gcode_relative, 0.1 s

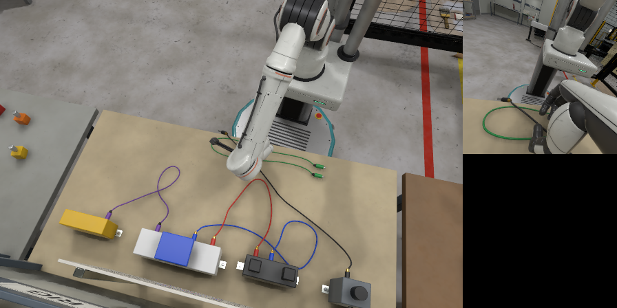R 464 -112 838, -7 -25 -97, -96 27 0, 11, tips 25 44 154, 25 90 156, 9 62 105, -14 57 93, -30 56 84. Base. Camera 949 29 1875, -40 -16 -90, -35 94 -1

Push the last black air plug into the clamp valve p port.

G91 G1 X-1.3 Y-1.7 Z-6.0 A0.0 B0.0 C0.0 S8.1
M100 (thumb) 0.1 2.4 -1.5
M100 (index) 0.2 -3.3 -1.2
M100 (middle) 0.0 -0.1 -3.4
M100 (ring) 0.8 -0.1 -2.5
M100 (little) -0.5 0.0 -1.4
